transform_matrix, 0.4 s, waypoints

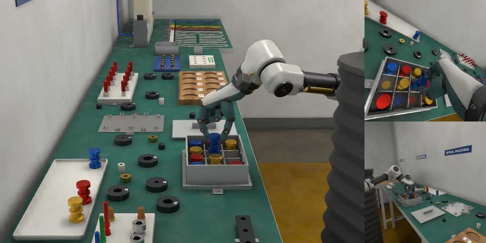R 309 -335 87, 3 -2 -100, 70 -71 3, 14, tips 14 27 124, 15 67 125, 7 45 63, -10 43 56, -22 42 51. Base. Camera 828 706 551, -36 -87 -35, -92 39 0
matrix: 0.712 0.702 0.026 0.309 0.702 -0.711 -0.023 -0.335 0.002 0.034 -0.999 0.087; gripper: 0.014; thumb: 0.014 0.027 0.124; index: 0.015 0.067 0.125; middle: 0.007 0.045 0.063; ring: -0.010 0.043 0.056; little: -0.022 0.042 0.051
base: 0.000 0.000 0.000

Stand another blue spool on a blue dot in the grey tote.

matrix: 0.708 0.706 0.028 0.309 0.706 -0.708 -0.022 -0.334 0.004 0.035 -0.999 0.052; gripper: 0.000; thumb: 0.016 0.038 0.122; index: 0.016 0.057 0.123; middle: 0.007 0.044 0.063; ring: -0.011 0.043 0.055; little: -0.021 0.041 0.051
